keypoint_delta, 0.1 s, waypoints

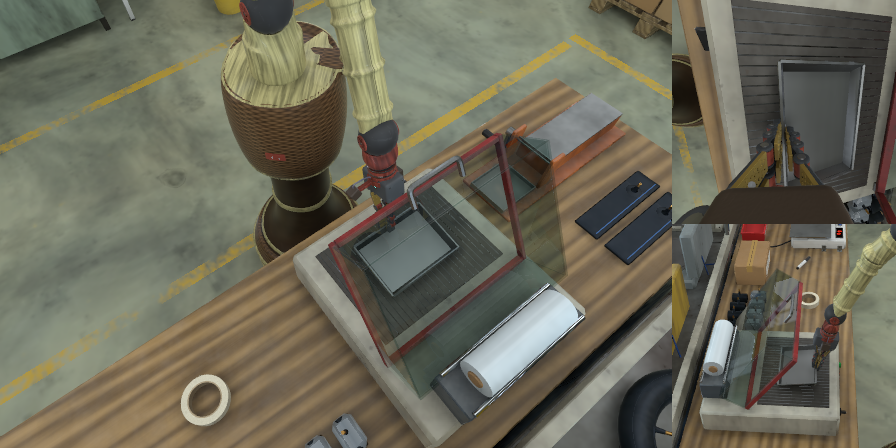R 98 932 548, 13 97 -18, 58 -23 -78, 4. Camera 1084, -3 86 51, 100 4 0

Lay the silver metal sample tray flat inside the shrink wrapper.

R501509499498501502493504509
